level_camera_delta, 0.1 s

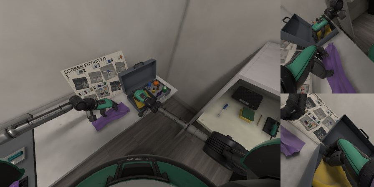R -46 577 449, -40 77 50, -55 -63 55, 6, tips 15 37 125, 21 57 125, 4 58 125, -13 58 122, -28 60 109. L -192 548 297, 1 100 0, -76 1 -64, 54, tips 15 -12 124, 21 -81 125, 4 -81 125, -13 -81 122, -28 -84 110. Base. Camera 605, 0 77 64, 100 0 0

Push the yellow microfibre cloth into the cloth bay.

R502481499500500500505t499495501i500500500m500500500r500500500 L500500500500500500499t500500500i500500500m500500500r500500500 B500500500
